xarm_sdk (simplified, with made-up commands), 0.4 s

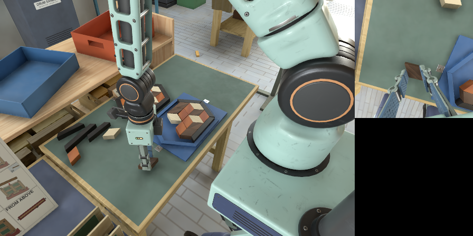R 345 83 760, 0 1 -100, 56 -83 0, 33. Base. Camera 28 350 1343, 43 -56 -71, -79 -61 0
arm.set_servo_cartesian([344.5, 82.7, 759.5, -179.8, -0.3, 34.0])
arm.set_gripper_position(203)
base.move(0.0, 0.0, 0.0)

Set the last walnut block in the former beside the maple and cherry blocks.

arm.set_servo_cartesian([356.5, 34.5, 791.8, -179.6, -0.2, 33.3])
arm.set_gripper_position(180)
